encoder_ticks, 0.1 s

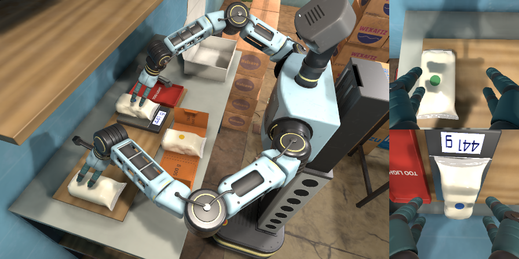R joints 119 3 -128 67 -68 58 144, 626 -20 975, 40 0 -92, -4 100 -2, 99, tips 19 -58 131, 19 58 131, -19 58 131, -19 -58 131. L joints 82 56 -77 83 -108 70 -62, 636 341 943, 48 -1 -88, 0 -100 0, 101, tips 19 58 131, 19 -58 131, -19 -58 131, -19 58 131. Torso joints 645. Base. Camera 242 656 1636, 14 -63 -76, -96 -28 6
3397,2078,594,2810,1269,2710,3684,99,19,-58,131,19,58,131,-19,58,131,-19,-58,131,2975,2690,1171,2997,818,2840,1341,101,19,58,131,19,-58,131,-19,-58,131,-19,58,131,645,0,0,2048

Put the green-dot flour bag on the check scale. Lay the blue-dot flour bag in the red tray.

3350,2019,585,2694,1252,2694,3690,99,19,-57,131,19,57,132,-19,58,132,-19,-58,131,2965,2726,1180,2972,841,2824,1278,101,19,59,131,19,-58,131,-19,-59,131,-19,58,131,645,0,0,2048
